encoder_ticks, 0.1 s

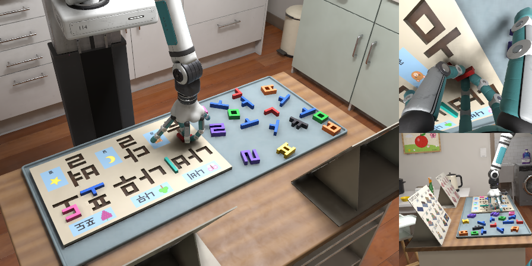R joints -19 51 107 0 22 10, 521 160 833, -1 0 -100, 99 14 -1, 14, tips 0 -15 146, 106 -35 135, 9 12 146, -9 12 146, -109 -36 133. Torso joints 785. Base. Camera 1432 -268 1698, -68 35 -65, 45 89 1
1832,2626,3266,2052,2302,2166,14,0,-15,146,106,-35,135,9,12,146,-9,12,146,-109,-36,133,785,0,0,2048

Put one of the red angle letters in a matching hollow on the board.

1830,2610,3273,2051,2311,2165,31,0,-22,147,110,-36,132,13,18,147,-13,18,147,-111,-37,130,785,0,0,2048
